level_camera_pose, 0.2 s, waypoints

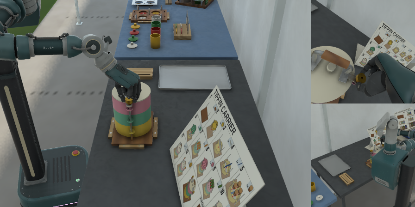R -98 667 977, 0 100 0, 98 0 -18, 12, tips 14 27 125, 16 64 125, 6 45 69, -10 42 61, -21 41 56. Base. Camera 867, -1 58 82, 100 1 0
R476667494500600500598500482012t500500500i500500500m500500500r500500500l500500500 B500500500

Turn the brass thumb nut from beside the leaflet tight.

R475667494500600500598500482017t500496500i499505500l500500499
